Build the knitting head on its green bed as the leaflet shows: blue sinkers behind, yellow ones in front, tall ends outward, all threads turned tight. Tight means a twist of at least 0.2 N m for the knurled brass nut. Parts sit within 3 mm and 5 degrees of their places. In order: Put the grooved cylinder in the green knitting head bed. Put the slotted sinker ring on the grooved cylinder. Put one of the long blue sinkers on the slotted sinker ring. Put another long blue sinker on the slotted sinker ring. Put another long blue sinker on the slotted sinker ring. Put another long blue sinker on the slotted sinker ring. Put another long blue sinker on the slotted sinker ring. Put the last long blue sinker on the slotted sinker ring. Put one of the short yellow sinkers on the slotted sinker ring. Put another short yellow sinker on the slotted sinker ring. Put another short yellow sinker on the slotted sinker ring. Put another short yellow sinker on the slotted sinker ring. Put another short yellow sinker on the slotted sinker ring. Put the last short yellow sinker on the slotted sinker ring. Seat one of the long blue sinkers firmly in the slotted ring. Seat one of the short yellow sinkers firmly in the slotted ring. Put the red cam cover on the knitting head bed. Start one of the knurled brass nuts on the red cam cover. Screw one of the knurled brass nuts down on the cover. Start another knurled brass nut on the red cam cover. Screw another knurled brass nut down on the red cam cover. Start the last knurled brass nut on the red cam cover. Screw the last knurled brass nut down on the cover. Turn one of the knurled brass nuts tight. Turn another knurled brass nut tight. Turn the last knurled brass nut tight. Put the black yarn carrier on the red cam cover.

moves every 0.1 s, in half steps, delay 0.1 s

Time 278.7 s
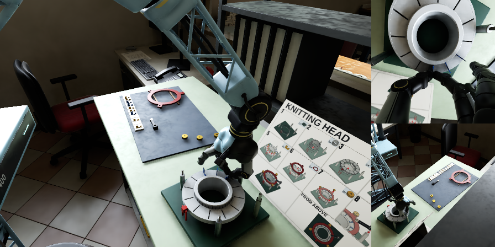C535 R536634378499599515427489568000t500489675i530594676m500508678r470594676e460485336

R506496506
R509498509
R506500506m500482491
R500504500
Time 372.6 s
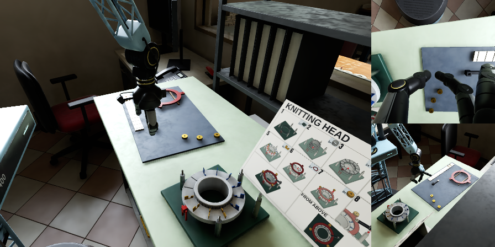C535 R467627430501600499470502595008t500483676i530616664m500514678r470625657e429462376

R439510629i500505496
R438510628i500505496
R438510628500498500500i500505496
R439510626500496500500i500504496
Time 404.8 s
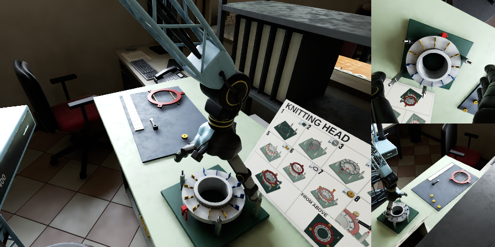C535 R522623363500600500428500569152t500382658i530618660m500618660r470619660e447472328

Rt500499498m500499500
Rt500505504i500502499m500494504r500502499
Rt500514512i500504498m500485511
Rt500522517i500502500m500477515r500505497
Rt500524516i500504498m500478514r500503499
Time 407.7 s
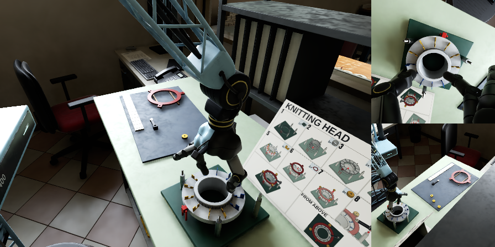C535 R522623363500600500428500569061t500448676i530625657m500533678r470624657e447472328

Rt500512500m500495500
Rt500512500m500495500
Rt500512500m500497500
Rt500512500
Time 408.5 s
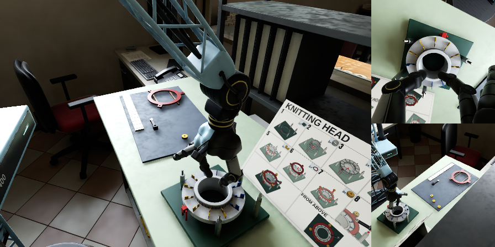C535 R522623363500600500428500569024t500473676i530625657m500520678r470625657e447472328

Rt500504500i500501499m500502500
Rt500504500m500504501
Rt500501500i500501500m500499500
Rt500502499i500495504m500493498r500496504
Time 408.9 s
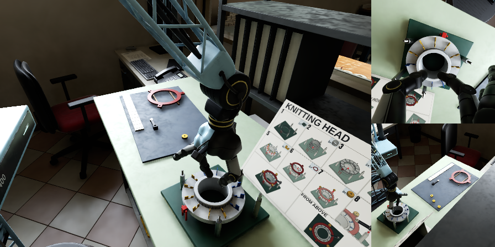C535 R522623363500600500428500569022t500475676i530625657m500520678r470624657e447472328

Rt500502500i500499500m500501500r500500499
Rr500501499
Rm500504501
Ri500502499m500502501
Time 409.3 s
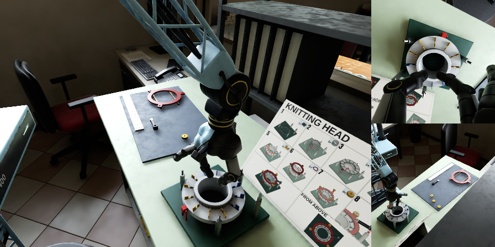C535 R522623363500600500428500569019t500477675i530623658m500519677r470623658e447472328

Ri500500501
R494498494t500502500i500500501m500498500
R481498481t500504500m500495500
R464494465
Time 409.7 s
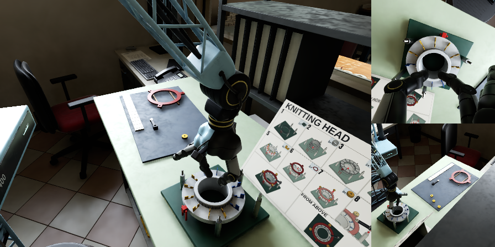C535 R522623363500600500428500569020t500478676i530625657m500520678r470625657e447472328

R449492447t500504500m500496500
R441496441t500501500m500497499r500499501
R447512446m500499500
R462528461
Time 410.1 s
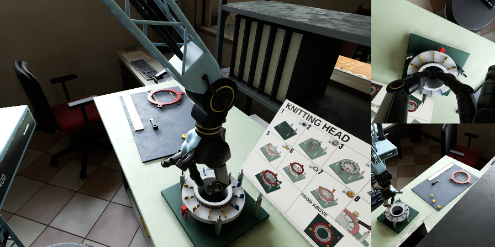C535 R512622354501600500428500569011t500482675i530624657m500515678r470625657e440467323

R481534481t500503499i500499501m500496498r500498502
R492528493t500500501i500500499m500500501r500500499
R498514499t500499500m500499500
Rt500502499i500499501m500497499r500499501
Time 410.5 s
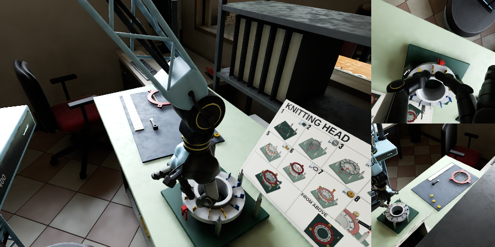C535 R507627349500600501428500569008t500482675i530624658m500513677r470624658e440468321

R500500500t500499500i500503497m500499500r500503497
Rt500503500i500503497m500496499r500503497
R500508500t500504499i500498501m500495498r500498501
R499524502t500501501i500505495m500502501r500505495
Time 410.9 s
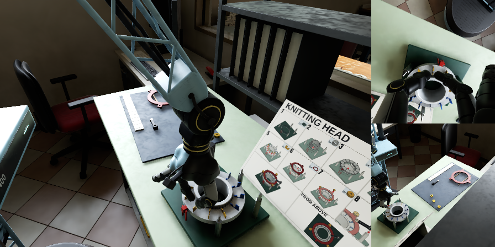C535 R507628349500600500428500569007t500482675i530621660m500512677r470621660e440468321

R499536502i500505496r500503497
R501536503i500510491r500504497
R500526500i500505496r500503497
R500514500i500502498
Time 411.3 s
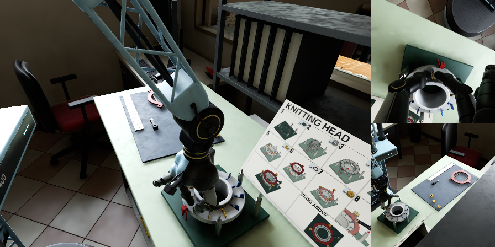C535 R507634349500600500428500569007t500483676i530622659m500513678r470618663e444471322

R500504500r500505496
Rr500503497
Rt500499500
Rr500505496
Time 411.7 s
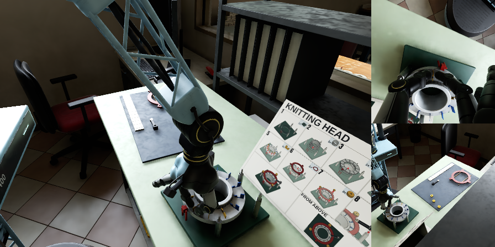C535 R507635349500600500428500569007t500484676i530624657m500514678r470619662e445472322

Rt500502500m500498500r500507493
Rt500504500m500495500
hold
Rt500505500m500495500
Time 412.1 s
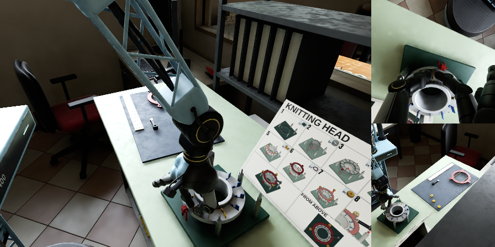C535 R507635349500600500428500569005t500485676i530624657m500512678r470620661e445472322

Rt500505500m500496500
Rt500501500m500499499
Rt500502498i500498502m500494497r500504497
Rt500503498i500493506m500492496r500499500
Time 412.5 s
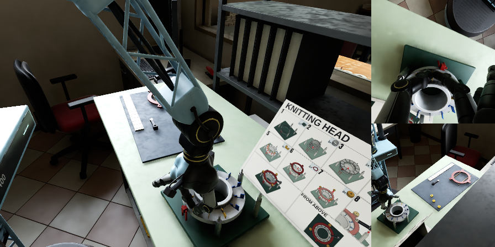C535 R507635349500600500428500569000t500488676i530624657m500509679r470619662e445472322

Rr500496503
R500500500t500504498i500492506r500493506
Rt500504499i500492506r500492506
R501500498i500492506r500492506
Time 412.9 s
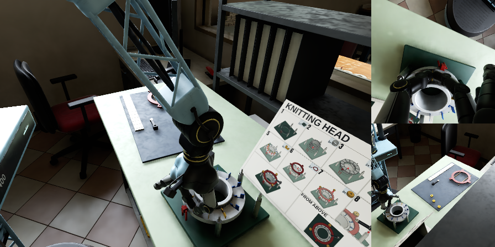C535 R507636349500600500428500569000t500488675i530617663m500508678r470617664e445472322

Ri500492505
R500500500500502500500i500493504r500495503
hold
R500500500500500500500i500494503
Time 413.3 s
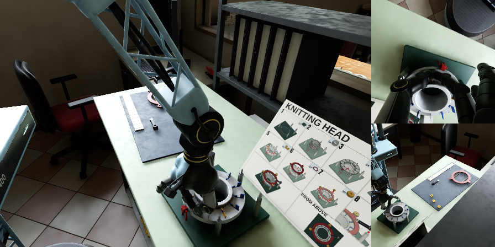C535 R507636349500600500428500570000t500488675i530607670m500508678r470609669e445472322

Rt500503499i500496502m500495498r500499501
Rt500501500i500501500m500499500r500501500
Rt500499500i500503498m500501500
Ri500503498
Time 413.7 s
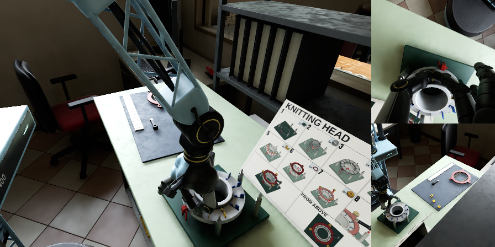C535 R507635349500600500428500570000t500488676i530603672m500509678r470607671e445472322

Rt500498500
Rt500498500m500501500
Rt500496500m500503500
Rt500496500
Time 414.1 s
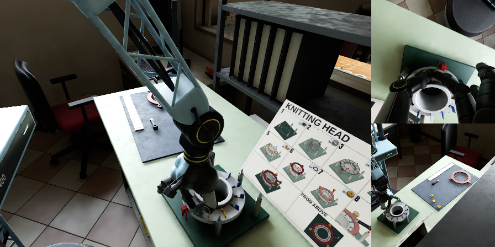C535 R507635348500600500428500570000t500486676i530606670m500510678r470608670e445472322

Rt500496500
Rt500497500
R500496500
R500476500
